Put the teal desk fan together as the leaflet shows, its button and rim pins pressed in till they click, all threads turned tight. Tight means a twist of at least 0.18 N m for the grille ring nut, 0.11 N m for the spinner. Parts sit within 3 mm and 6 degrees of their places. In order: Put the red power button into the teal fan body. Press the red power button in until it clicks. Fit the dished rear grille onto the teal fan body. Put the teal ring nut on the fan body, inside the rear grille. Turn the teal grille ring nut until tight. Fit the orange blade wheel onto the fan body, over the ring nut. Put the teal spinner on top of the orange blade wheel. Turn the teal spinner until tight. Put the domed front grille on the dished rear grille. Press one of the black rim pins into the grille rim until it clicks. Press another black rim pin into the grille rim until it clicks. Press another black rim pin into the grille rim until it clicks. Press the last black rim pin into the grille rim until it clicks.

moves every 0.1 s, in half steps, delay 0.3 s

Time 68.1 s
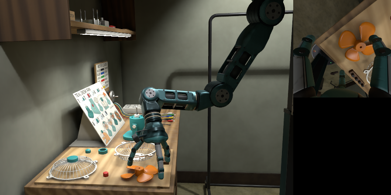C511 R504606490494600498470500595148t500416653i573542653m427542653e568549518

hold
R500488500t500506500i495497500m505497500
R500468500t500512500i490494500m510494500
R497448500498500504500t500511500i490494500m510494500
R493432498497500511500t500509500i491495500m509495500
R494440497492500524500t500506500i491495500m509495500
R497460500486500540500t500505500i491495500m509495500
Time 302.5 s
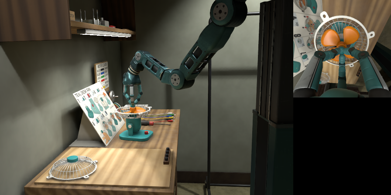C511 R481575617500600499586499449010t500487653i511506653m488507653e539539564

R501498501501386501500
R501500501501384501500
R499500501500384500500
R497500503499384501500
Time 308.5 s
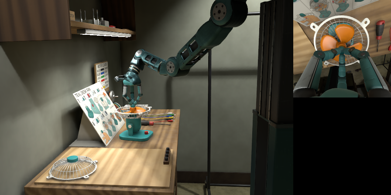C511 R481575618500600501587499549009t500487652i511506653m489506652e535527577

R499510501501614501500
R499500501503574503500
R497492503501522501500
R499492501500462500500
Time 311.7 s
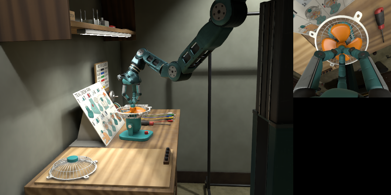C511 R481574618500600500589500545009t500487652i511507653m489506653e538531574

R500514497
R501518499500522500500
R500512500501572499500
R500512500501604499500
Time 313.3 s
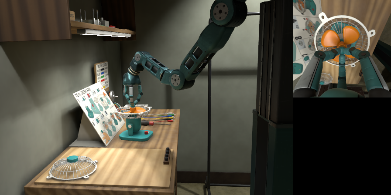C511 R481575617500600500583500444009t500488652i512507652m488507653e539540564

R499494501500484500500t500486500m490506499
R499494501500450500500t500493500i505503500m494504500
R501496499500426500500t500500499m498501501
R501496499501418501500t500503500
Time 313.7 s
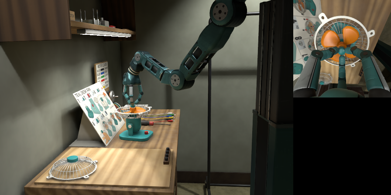C511 R481575618500600500584500446024t500479653i517510652m483510652e539540563

R501500501501416501500i499500500m501499500
R499500501500418500500
R499506501499438501500
R499514501499470501500
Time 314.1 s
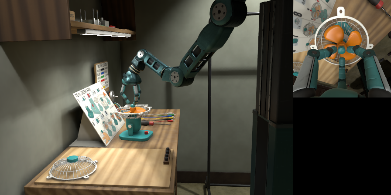C511 R481574617500600500599500489031t500476652i521512652m479512652e539537568

R500516500500492500500
R501512499
hold
hold
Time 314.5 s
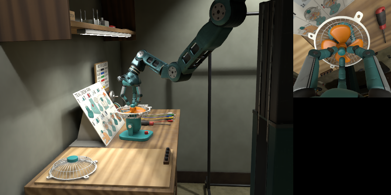C511 R481576618500600500594500534029t500477652i520511652m480512652e538532573

hold
Rt500505500i496498500m504498500
hold
R500500500t500505500i496498500m504498500
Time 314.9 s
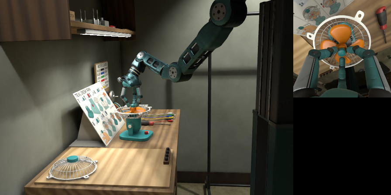C511 R481577618500600500594500534029t500477652i520511652m480512652e538532573

R500500500500502500500t500500499i496498500m504498500
Rt500499499i496498500m499500500
Ri496498500
R500502500t500509497i491495495m510494495
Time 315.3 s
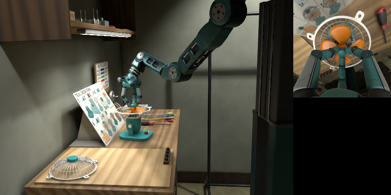C511 R481577618500600500594500534022t500481653i516509652m483510653e538532573

R500504500t500516494i484491490m518489490
R500506497500502500500
R501506499500508500500t500515493i483490489m519489489
R501506499499524499500t500517491i481489487m521488487
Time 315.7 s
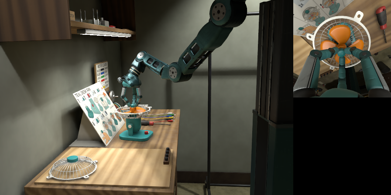C511 R481577618500600500594500533019t500481652i513508652m484509652e538532573

R500506500499542499500t500519490i478488485m524487485
R500506500500552500500t500521489i477487483m526485483
R500506497501556499500i477487484
R499506499501558499500
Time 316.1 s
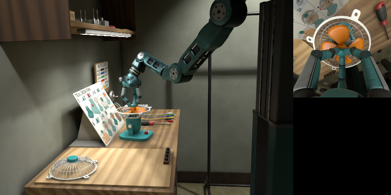C511 R481577618500600500598500521017t500483652i513507651m484509652e539533572

R500506500500560500500m525486484
R500506500500560500500
R497508500500556500500
R497508500500536500500i479488486
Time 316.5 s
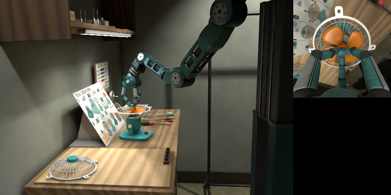C511 R481577618500600500598500480016t500483652i513507651m485509651e540538567

hold
Ri482490488
Rt500515493i489494494m521489488
Rt500506497i491495495m513493494
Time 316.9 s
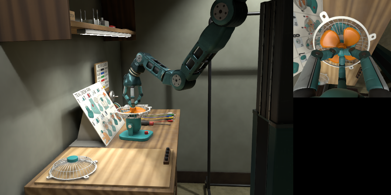C511 R482576618499600500587501450013t500483652i510505649m485509652e540540564

R496510498t500502499i497498498m504497498
R496506498t500499500i501500500m499500500
Rt500499500m499501500
R497506500499500499500t500498500i502501500m498501500
Rt500497500i502501500m498501500
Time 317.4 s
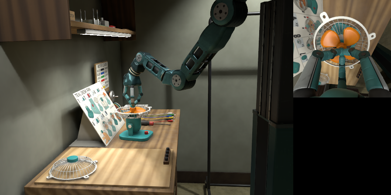C511 R481576618499600500586501450010t500487650i510505650m485508651e540540564

Rt500496501i503502500m498501500
Rt500496501i504502500m498501500
Rt500496501
R499502499500494500500i503502501
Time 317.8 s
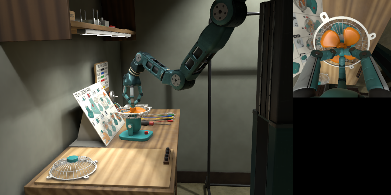C511 R481576618500600500586500450014t500486649i511506649m483510651e539540564

R499500499500468500500t500499500
R501500499500440500500t500502500m501500500
R501500499500426500500i499500500
R500500500500424500500i498499500
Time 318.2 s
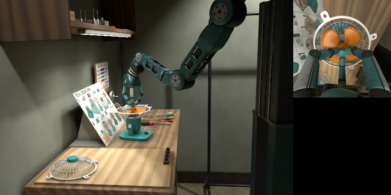C511 R481577618500600500589500454021t500481650i515508650m482511651e540540564

R500500500500424500500t500502499
R501500499500428500500t500502499
R501502499500456500500t500503499
R501504499500486500500i498499499
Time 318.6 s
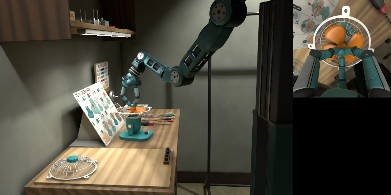C511 R481577617500600500600500500021t500482651i515509650m482510651e539537569

Rt500503499
Ri497499499
hold
hold
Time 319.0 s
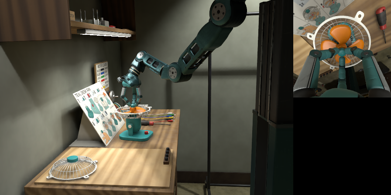C511 R481577618500600501594500534020t500482650i514508650m482510651e538533573

Rt500496502i504502502m502499501
hold
R501502499499502499500t500496502m502499501
Rm504498501
Rm504498500
Rt500501500m501499499
